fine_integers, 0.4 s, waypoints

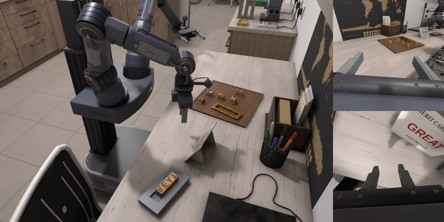R 452 -268 855, 1 -1 -100, 41 -91 2, 42. L 326 446 887, 71 -70 -7, -70 -71 -5, 110. Base. Camera 643 -1007 1450, -27 75 -60, 95 32 -1
45234,-26755,85479,30575,6504,119,4177,32562,44566,88723,18312,-8058,17403,11000,0,0,0

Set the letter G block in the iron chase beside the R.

44938,-15546,84872,31211,1865,3038,4177,32596,44568,88712,18304,-8069,17413,11000,-10,-36,-3
